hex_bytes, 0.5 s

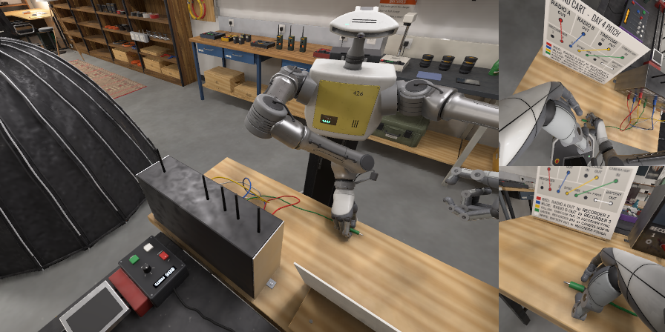R 331 712 492, 33 92 -23, -57 0 -82, 13, tips 16 30 122, 18 71 123, 7 47 80, -11 44 71. L 422 392 370, -54 49 69, 13 -76 64, 13, tips 16 -30 122, 18 -72 124, 6 -46 80, -11 -43 71. Base. Camera 1576, -2 64 77, 100 3 0

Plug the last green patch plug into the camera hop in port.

80C7F37FB800800800FC180D84F80080F7AC801800800800800800800800800800800800800E14800800800800800800800800800800800800800800800
